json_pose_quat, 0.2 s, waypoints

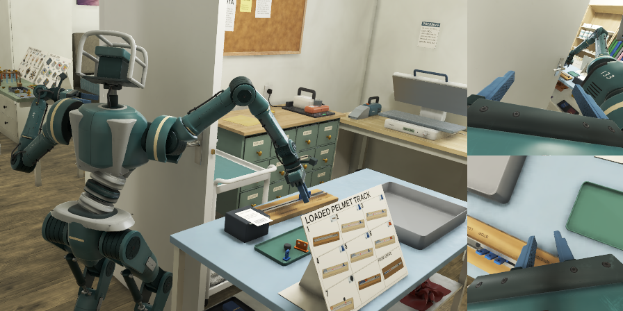R 289 -695 95, 5 -48 -88, -99 -12 1, 34. L 273 268 337, 36 -93 -7, -93 -36 3, 110. Base. Camera -1401 -961 796, 90 31 -31, 35 -93 8
{"right": {"position": [0.289, -0.695, 0.095], "rotation": [0.167, 0.726, -0.641, 0.184], "gripper": 0.034}, "left": {"position": [0.273, 0.268, 0.337], "rotation": [0.394, 0.610, -0.404, 0.557], "gripper": 0.110}, "base": [0.000, 0.000, 0.000]}

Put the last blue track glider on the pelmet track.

{"right": {"position": [0.261, -0.697, 0.095], "rotation": [0.180, 0.671, -0.699, 0.168]}}
